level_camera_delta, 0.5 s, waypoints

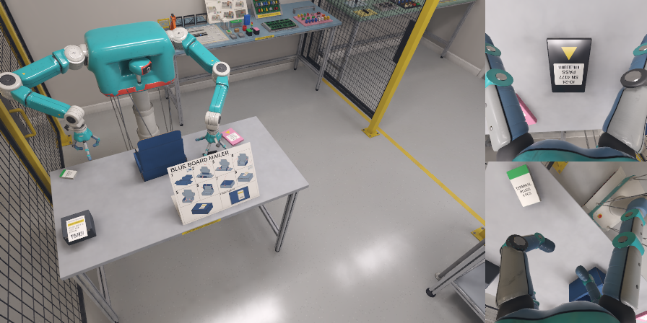R -735 1182 1145, 0 100 -1, 91 1 41, 46, tips 0 -29 111, 96 0 109, 0 30 111, -95 0 110. L -99 1240 1233, -1 100 1, -40 1 -92, 126, tips 0 104 100, 103 0 102, 0 -103 101, -104 0 100. Base. Camera 2185, 4 74 68, 100 -5 0

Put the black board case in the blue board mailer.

R500499500500500500499t500499500i501500499m500500500r497500497 L499562492t500489508i490500509m500510509r512500511 B500500500
